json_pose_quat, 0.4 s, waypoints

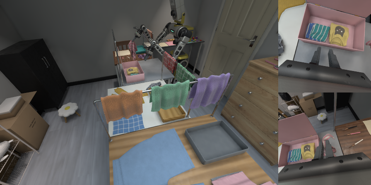R 580 -193 1134, 73 -1 -69, -2 -100 0, 8. L 495 135 990, 53 -1 -85, -1 -100 0, 26. Base. Camera 812 1452 1583, -12 -76 -64, -98 21 -6
{"right": {"position": [0.580, -0.193, 1.134], "rotation": [0.002, 0.919, -0.008, 0.395], "gripper": 0.008}, "left": {"position": [0.495, 0.135, 0.990], "rotation": [0.001, 0.962, -0.005, 0.273], "gripper": 0.026}, "base": [0.000, 0.000, 0.000]}

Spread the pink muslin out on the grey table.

{"right": {"position": [0.579, -0.192, 1.139], "rotation": [0.000, 0.918, -0.006, 0.396], "gripper": 0.006}}
